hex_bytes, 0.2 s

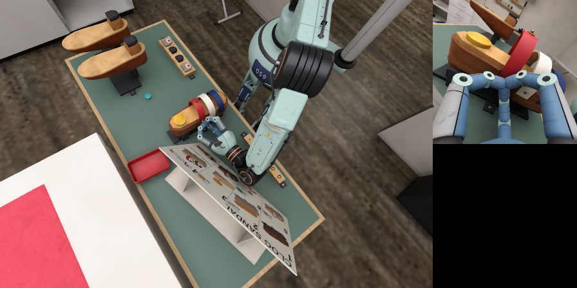R 0 663 331, -67 5 74, 74 1 67, 0, tips 0 -6 129, 7 3 129, -8 3 129. Base. Camera 746, 7 94 35, 100 -7 0

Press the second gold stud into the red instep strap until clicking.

7EF7E76F77FE7EA80AFF38008008008008008008008008007FE7FA7F9
